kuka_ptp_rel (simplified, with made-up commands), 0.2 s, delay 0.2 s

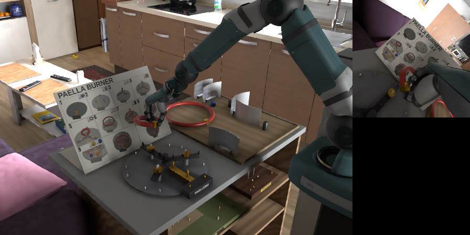R joints 79 32 104 7 0, 185 -587 166, 0 0 -100, 18 -98 0, 12, tips 16 34 123, 24 63 126, 6 59 125. Torso joints 653. Base. Camera 893 243 751, -62 -64 -46, -72 69 1

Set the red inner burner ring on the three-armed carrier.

PTP_REL {A1 -0.88, A2 -3.52, A3 6.41, A4 -2.63, A5 -1.21}
GRIP(0.2)
